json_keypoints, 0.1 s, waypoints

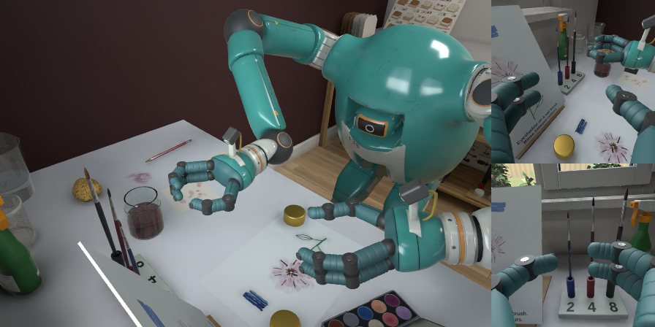R 751 -2 189, 100 6 -1, 6 -100 0, 30, tips 0 -24 130, 12 22 131, -12 23 130. L 676 205 215, 52 -82 -24, -85 -53 -1, 75, tips 0 46 146, 12 -45 147, -12 -45 147. Base. Camera 966 380 536, -57 -62 -54, -74 67 1
{"right": {"points": [631.1, -9.5, 190.9, 749.3, 22.8, 189.4, 752.4, -26.7, 189.5], "thumb": [0.0, -24.1, 129.8], "index": [11.5, 22.4, 130.6], "middle": [-11.5, 22.7, 130.5]}, "left": {"points": [614.0, 303.6, 243.6, 636.3, 179.9, 214.5, 716.3, 230.4, 215.1], "thumb": [0.0, 46.4, 145.7], "index": [11.5, -45.5, 146.9], "middle": [-11.5, -45.3, 146.8]}, "base": [0.0, 0.0, 0.000]}

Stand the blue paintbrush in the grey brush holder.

{"right": {"points": [553.2, -48.0, 206.9, 663.1, 19.1, 205.8, 679.5, -72.9, 205.1], "thumb": [0.0, -45.3, 145.6], "index": [11.5, 45.4, 146.9], "middle": [-11.5, 45.9, 147.0]}, "left": {"points": [614.0, 303.6, 244.2, 636.1, 179.8, 215.1, 716.6, 230.7, 215.6], "thumb": [0.0, 47.0, 145.6], "index": [11.5, -45.9, 146.9], "middle": [-11.5, -45.6, 146.8]}, "base": [0.1, -0.1, 0.000]}
